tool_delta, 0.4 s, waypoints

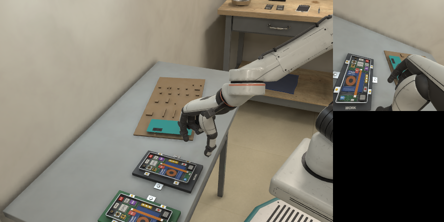R 60 637 729, -6 100 -6, -65 1 76, 48, tips 22 18 176, 22 114 177, 9 62 105, -14 57 94, -30 55 85. Base. Camera 706, -3 57 82, 100 5 0

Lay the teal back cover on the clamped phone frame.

R489554495496500525493t500502499i500493491m499500500r500500500l501500500 B500500500
